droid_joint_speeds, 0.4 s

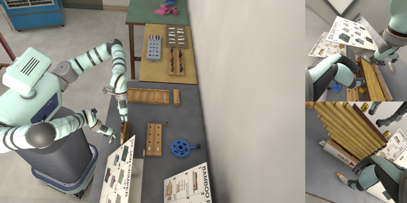R joints 139 26 -113 115 86 -67 142, 457 61 52, 0 3 -100, 99 10 0, 24, tips 12 21 104, 17 58 105, 4 58 105. L joints 111 77 -76 115 120 -69 34, 512 135 177, -5 5 -100, -64 76 7, 22, tips 13 -22 105, 17 -56 105, 4 -57 105. Torso joints 138. Base. Camera 837 -374 1063, -20 59 -78, 93 37 5

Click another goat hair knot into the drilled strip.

[-0.01, 0.00, 0.00, -0.02, 0.00, 0.00, -0.02, 0.70, 0.000, 0.000, 0.000, 0.000, 0.000, 0.000, 0.000, 0.000, 0.000, -0.07, 0.00, -0.01, 0.02, -0.09, 0.07, -0.01, 0.73, 0.000, 0.000, 0.000, 0.000, 0.000, 0.000, 0.000, 0.000, 0.000, 0.000, 0.000, 0.000, 0.000]
